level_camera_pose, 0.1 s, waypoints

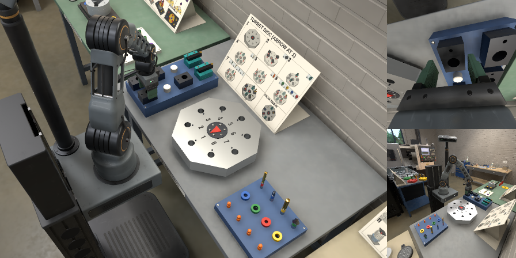R -164 1045 1036, 0 100 0, -52 0 85, 64. Base. Camera 1153, 1 78 62, 100 -2 0
R459761509500600500448500585064 B500500500

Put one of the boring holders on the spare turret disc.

R458765510500600500448500585064
